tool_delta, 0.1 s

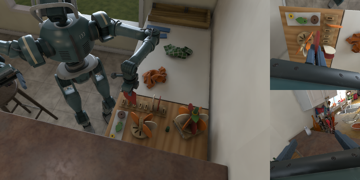R -486 601 409, 58 9 -81, -81 15 -56, 110. L -29 869 600, 0 100 1, 41 -1 91, 5. Base. Camera 1967, 0 81 58, 100 0 0

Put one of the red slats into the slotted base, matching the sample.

R500500500 L486487492501500481495 B500500500
